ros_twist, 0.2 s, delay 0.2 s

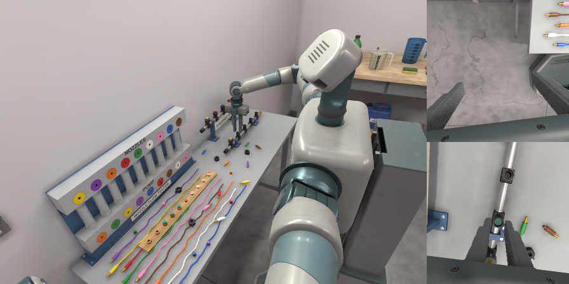R 510 -558 80, 0 0 -100, -100 8 0, 25. L 397 601 261, 0 0 -100, 0 -100 0, 128. Base. Camera 76 613 876, 38 -73 -57, -91 -40 -9

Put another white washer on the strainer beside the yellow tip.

right_twist: {linear: {x: 0.026, y: 0.216, z: 0.017}, angular: {x: 0.00, y: 0.00, z: 0.34}}
right_gripper: {position: 0.025}
left_twist: {linear: {x: 0.000, y: 0.000, z: 0.000}, angular: {x: 0.00, y: 0.00, z: 0.00}}
left_gripper: {position: 0.128}
cmd_vel: {linear: {x: 0.000, y: 0.000}, angular: {z: 0.00}}
